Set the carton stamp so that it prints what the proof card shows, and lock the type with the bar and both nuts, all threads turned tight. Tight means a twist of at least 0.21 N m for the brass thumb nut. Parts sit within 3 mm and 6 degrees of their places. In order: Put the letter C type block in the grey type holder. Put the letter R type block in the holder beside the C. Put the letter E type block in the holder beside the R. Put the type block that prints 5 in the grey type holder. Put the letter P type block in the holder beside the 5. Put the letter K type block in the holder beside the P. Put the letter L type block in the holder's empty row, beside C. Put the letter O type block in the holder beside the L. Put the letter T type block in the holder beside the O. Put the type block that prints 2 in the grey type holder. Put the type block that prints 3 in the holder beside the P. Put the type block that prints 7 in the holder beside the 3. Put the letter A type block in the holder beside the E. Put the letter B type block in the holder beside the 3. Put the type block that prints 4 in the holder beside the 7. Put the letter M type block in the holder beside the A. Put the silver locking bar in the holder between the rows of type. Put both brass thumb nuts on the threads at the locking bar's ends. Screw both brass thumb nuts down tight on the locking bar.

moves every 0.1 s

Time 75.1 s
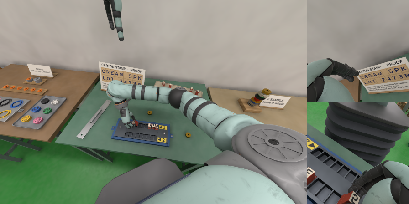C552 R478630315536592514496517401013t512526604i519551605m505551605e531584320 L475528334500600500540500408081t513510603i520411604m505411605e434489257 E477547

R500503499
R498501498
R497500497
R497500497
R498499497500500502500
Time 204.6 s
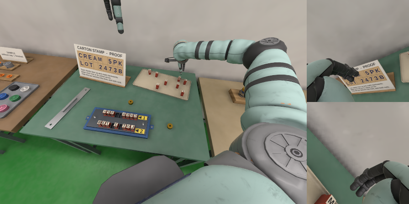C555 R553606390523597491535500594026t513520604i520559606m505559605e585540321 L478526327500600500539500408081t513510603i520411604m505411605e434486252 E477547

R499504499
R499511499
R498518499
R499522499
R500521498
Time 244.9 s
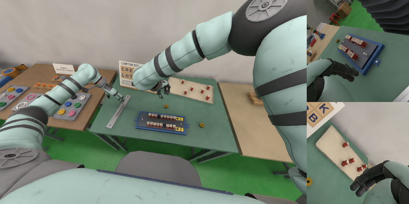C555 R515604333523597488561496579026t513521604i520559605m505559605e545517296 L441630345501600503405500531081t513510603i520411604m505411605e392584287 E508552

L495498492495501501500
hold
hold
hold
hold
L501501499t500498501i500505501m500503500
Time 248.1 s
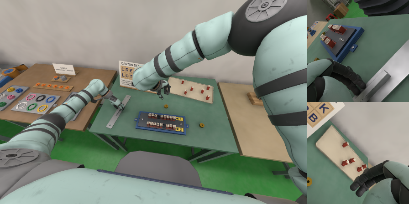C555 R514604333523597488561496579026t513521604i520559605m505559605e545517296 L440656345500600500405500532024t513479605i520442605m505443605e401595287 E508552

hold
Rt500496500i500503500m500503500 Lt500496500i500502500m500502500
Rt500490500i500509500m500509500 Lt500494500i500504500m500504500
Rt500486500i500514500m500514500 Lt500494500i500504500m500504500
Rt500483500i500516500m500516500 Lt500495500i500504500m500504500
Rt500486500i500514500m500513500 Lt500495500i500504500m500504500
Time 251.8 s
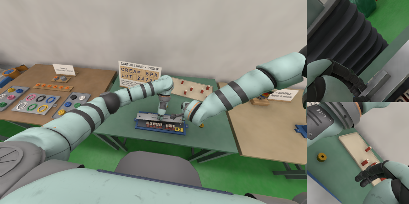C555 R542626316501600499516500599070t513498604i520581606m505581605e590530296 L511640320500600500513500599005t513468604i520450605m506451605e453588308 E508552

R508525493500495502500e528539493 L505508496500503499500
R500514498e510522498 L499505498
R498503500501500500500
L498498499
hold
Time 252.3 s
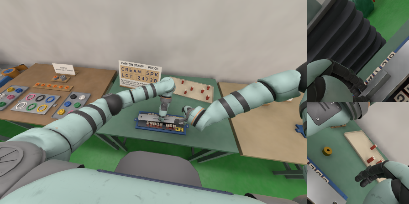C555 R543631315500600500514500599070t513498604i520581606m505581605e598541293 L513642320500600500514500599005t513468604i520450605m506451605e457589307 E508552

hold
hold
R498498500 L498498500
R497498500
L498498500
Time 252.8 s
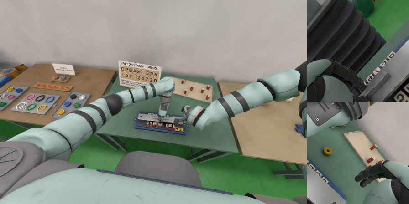C555 R543631315500600500514500599070t513498604i520581606m505581605e598540294 L512642320500600500514500599005t513468604i520450605m506451605e456589307 E508552

hold
hold
hold
R499505499t500501500i500499500m500499500
R499513499 L500498499499500501500
R499519499e503522500 L500499499497500501500
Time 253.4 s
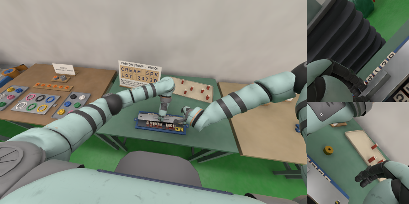C555 R543634316500600500514500599069t513498604i520580606m505580605e597543294 L512642320500600500514500599005t513468604i520450605m506451605e457589307 E508552

R499522499e505528498 L500499499497500501500
R500521499e503525498 L500499499498500501500
R500517498
R499508498 L499498499499500500500
R499501499 Lt501483493i499509497m499509495
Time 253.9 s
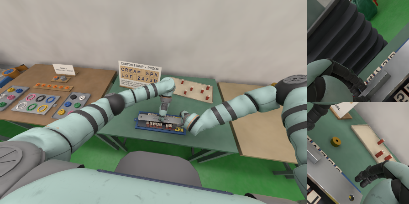C555 R543644315500600500514500599068t513499604i520580606m505580605e598555294 L512643320498600496514505599005t513468604i520450605m506451605e459588307 E508552

R499499499
hold
hold
hold
hold
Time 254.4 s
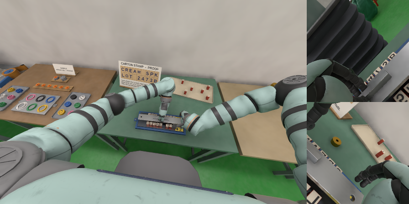C555 R543644315500600500514500599068t513499604i520580606m505580605e598555294 L512643320498600495514505599005t513468604i520451605m506451605e459588307 E508552

hold
hold
R499498499t500507500i500496500m500495500
R499497499t500512500i500490500m500489500 L499498498
Rt500513500i500489500m500488500
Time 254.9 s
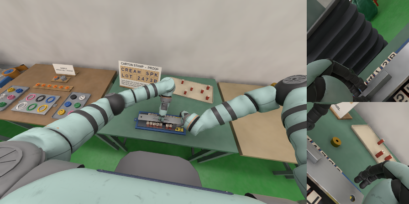C555 R543644315500600500514500599058t513505604i520575606m505575605e598555294 L512643320498600495514505599005t513468604i520451605m506451605e459588307 E508552

Rt500511500i500490500m500488500
Rt500504500i500496500m500495500
Rt500503500i500495500m500496500
Rt501500500i500499500
Rt500505499i500497499m500496499
Rt500507499i500497499m500496499
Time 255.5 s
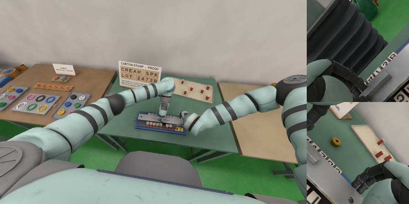C555 R543644315500600500514500599038t513514604i520565605m505564606e598555294 L512643320498600495514505599005t513468604i520451605m506451605e459588307 E508552

hold
Rt500508499i500496500m500495499
hold
hold
Rm500495499
hold
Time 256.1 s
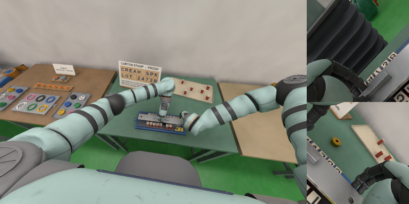C555 R543644315500600500514500599036t513515604i520563605m506563605e598555294 L512643320498600495514505599005t513468604i520451605m506450605e459588307 E508552

Rt500506499m500496499
Ri500498499
hold
Rt500505500i500498500
Rt501507499i500497500
R499498498t501508499
hold
Rt500506499
R499499499
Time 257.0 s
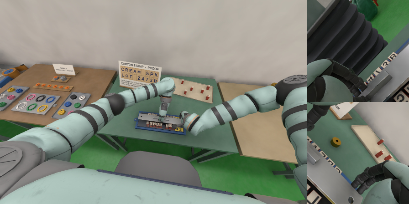C555 R543644315500600500514500599036t513514604i520563605m506563605e598555294 L512643320498600495514505599005t513468604i520451605m506450605e459588307 E508552

R499500500502499500500t500505500i500498500 L499498499502500500500
R499502501505498501500e504511496 L499499499505499501500
R499503500506498501500e508516493 L499500499506499501500
R500503499505499500500m500497499 L500501498505499500500
R500503498504500500500t500504499e503513496 L500501498504500500500
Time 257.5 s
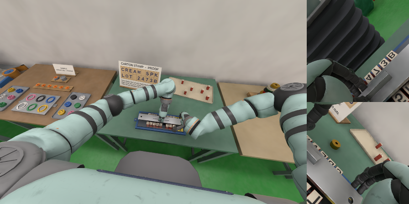C555 R543646316499600508512492599036t513514605i520563605m506563605e600560292 L512644320498600504512497599005t513468604i520451605m506450605e457590307 E508552

R499502499i500499500m500498500e502510497 L499502499502500500500
R499502499500500500500t500503500 L499502498
R499501498499500500500t500505500i499498500 L499500498498500500500
R499501497497500500500t500506499m500497499 L499499498497500500500
R499501499495500500500 L499500499496500500500
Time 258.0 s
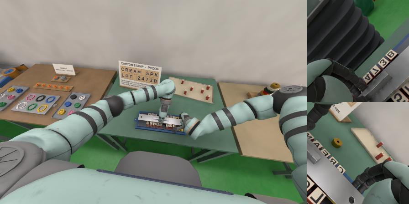C555 R543647316499600506512495599036t513514604i520564606m506563605e601562291 L512645320497600502512499599005t513468604i520450605m506450605e458590306 E508552

R500501501495500501500t500504499 L499501501494500501500t502484493i498509496
R500501501495500501500 L499501501494500501500
R500501500495500501500t500506499i500497499 L499502501496500500500t502484494i498510496m498511495
R499500500t500508499m500496499 L499501500498500500500t502482493i498512495m498513494
Rt500508499i500497499 Lt503481492i497514494m499515492
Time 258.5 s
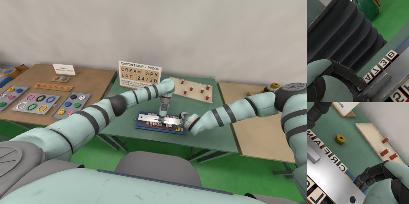C555 R543648316497600498512502599036t513515604i519563605m506563605e601560292 L512645320496600495512506599004t513466603i521449605m505449606e461589307 E508552

Rt500508499m500495499 Lt503482492
hold
R499500500496500500500i500496500 L499502501495500501500t502483493
R500501501489500501500 L499504503488500502500t502484493
R500502502485500502500m499497500e493483506 L500506504485500502500
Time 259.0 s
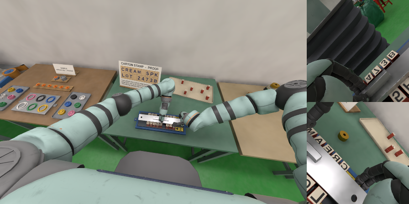C555 R543649316496599487512513598031t513518604i520562605m506560605e601558293 L513646322495599484512517598004t514463602i520447606m508447606e467587306 E508552

R499502502487500502500t500505500 L499506502489500501500t501486495i498516494m496517491
R499502502t500501500m500498500 L497504499t501487495i497520492m496521488
R499502501 L497505497t501486494i496522491
R499502500t500495501i500503500m500504500 L496506497t502480489i496520492m503519490
Rt500495501 L496506498e509500495
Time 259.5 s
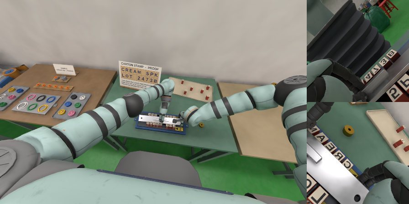C555 R543651317495598479512522597031t513517604i520561605m505560605e599555294 L513647322495597478512523597003t514460600i518444606m508444607e480582303 E508552

L496506498t503480489e509499495
hold
Rt500501500i501503501m500502501 Lt504477487i499516494m495516492
R499499499 Lt504477487i499514495m495514494
Rt500503500i501503501m500502501
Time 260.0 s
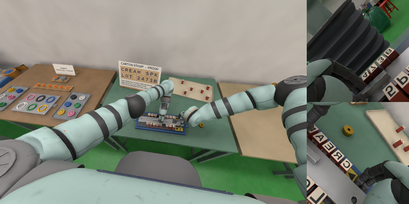C555 R543650316495598479512521597036t513513605i520562605m505562605e598555294 L512649321494597477512523596004t513464602i520448606m506447606e482582301 E508552

Rt500499499i501507500m500506500 Lt504479489i498513496m498513495
Rt500494500i501512500m501511500 Lt504479489m499512494
Rt500493500i501513500m501512500 L499499497t503480490i499512496m500512495e504499498
Rt500495500i500512500m500511500 L498499497t503481490i499511496m500511495e503501498
R499498499t500499499i500510499m500508500 L498499498t503482491m500510495e499502500
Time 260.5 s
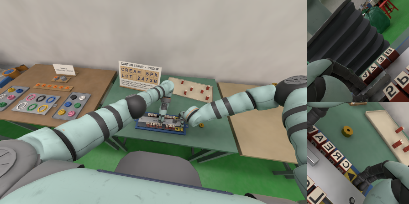C555 R543650316495598480512521597052t513507605i520572605m506573605e599555293 L512649321494597477512524596004t513465603i520448606m506448606e482582300 E508552

R499491499t500501500 Li499510497m499509496
R499483499 Li499509497m499508496
R499479498i500496500m500497500
R499481498i500494501m500495501 Lt503481491
R499489499i500494501m500495501 Lt503480490
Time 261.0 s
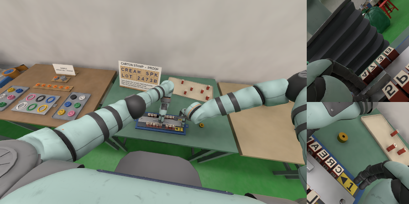C555 R543642316495598479512521597052t513508605i520573605m506573605e600549293 L512649321494597477512523596004t513464603i520447606m506447606e482582300 E508552

Rm500497500
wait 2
Li498511496
hold
Lt503480489
hold
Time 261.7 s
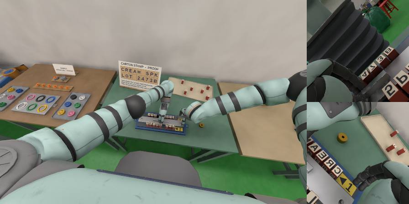C555 R543642316495598479512521597050t513508605i520571605m506571605e600548293 L512649321494597477512523596004t513464602i519447606m506447606e482582300 E508552

Lt503478488i499512496m499510496
hold
Lt503478488
hold
Lt503479488
hold
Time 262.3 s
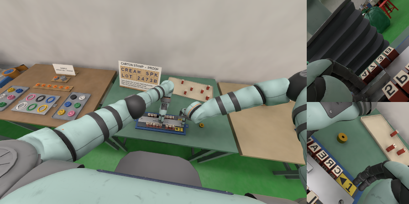C555 R543642316495598479512521597050t513508605i520571605m506571605e600548293 L512649321494597477512523596004t513463602i519447606m506447606e482582300 E508552

Re502504499
Re510515493 Le502499499
Re516525488
Re516530486
Re515532484
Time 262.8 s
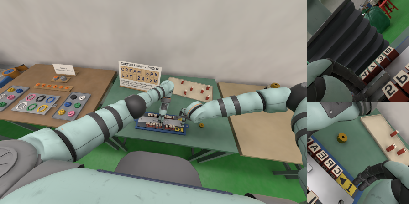C555 R543642316495598479512521597050t513508605i520571605m506571605e606558288 L512650321494597477512523596004t513463602i519447606m506446607e482582300 E508552

Re510526487
R499499499500500500500
hold
hold
R499486500t500502500i500497500m500497500 Lt502485492i499509497m500507497
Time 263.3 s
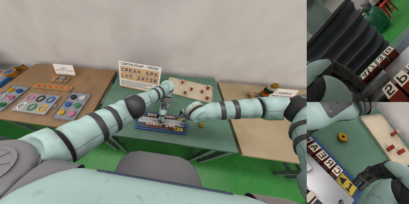C555 R543642316495598479512522597050t513508605i520571605m506571605e608564285 L512650321494597477512523596004t513463602i519447606m506446607e482583300 E508552

R501472502501497500500t500504500i500495500m500495500 L498495498t500495498i500503499m500502499e492505503
R507462511502485500500t500504500i500495500m500495500 L499485498t500501500i500499500m500499500
R515459519503472500500t500504500i500496500m500495500 L498475499501497500500t500501500i500499500m499499500
R524464523505463500500t500501500i500499500m500499500 L499472508503485500500t500501500i500498500m500498500e465503516
R532475522505458501500t500505500i499497500m500498500 L502474517504473499500t500506501i500496500m500497500e468495517
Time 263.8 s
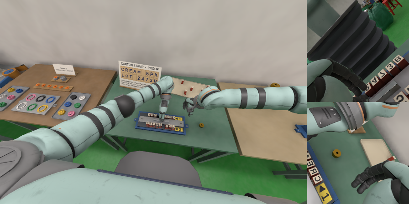C555 R550625324502599483475517595039t513513605i520565605m506565605e617550278 L512641323496598479503521598007t513465602i520445606m506445607e468587305 E508552

R536489513505459502500t500501500i500499500m500499500 L506483523505466499500t500514502i500492500m500493499e473497512
R537502503506462502500t500502500i500498500m500498500 L507492526505464499500t500517502i500491500m499492499
R536513494505462503500i501500500m500499500e515510477 L506497526505463500500t500514501i500495499
R532522486504461503500i500501500e515527475 L506498526506461501500
R528530479504461504500i500501500m500501500e511536478 L507499527507459502500t500504500
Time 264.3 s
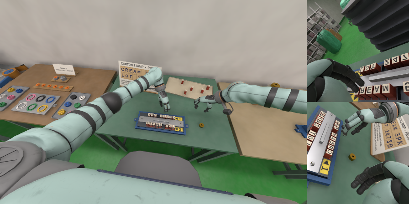C555 R569628325505600495417507555036t513515605i520564605m505563605e627551264 L517637336505599490441511580034t512483604i520436605m505436606e454588308 E508552

R523537475503462505500e505537485 L508500529507458503500t500502500m500500499
R516538478503469504500e499533494 L508503531506458503500
R507533487502482502500 L509508532505459504500
R501523494 L507514526504467503500
R499511497500498500500 L503522515503481502500
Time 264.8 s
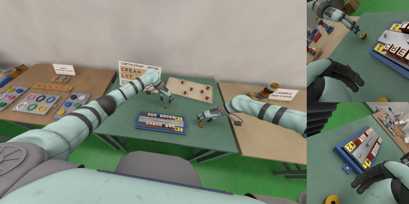C555 R577646317500600500401500514036t513515605i520564605m506564605e627566260 L521641352500600501402500521036t512484604i520436605m505436605e449592307 E508552

R499501499 L500520506502492501500
L499510501
hold
hold
hold
hold
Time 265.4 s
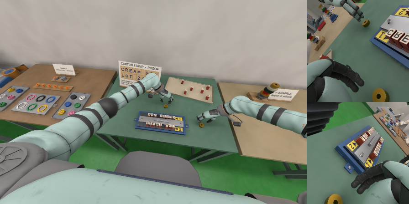C555 R577647317500600500401500513036t513515605i520564605m506564605e627567260 L522647354499600503401499514036t512484604i520436605m505436605e450593306 E508552

R499503498 L500504498
R499508496 L502509496499500499500
R499513495 L503514495498500499500
R499516496 L502518495498499499500
R499516497500501499500 L501517496
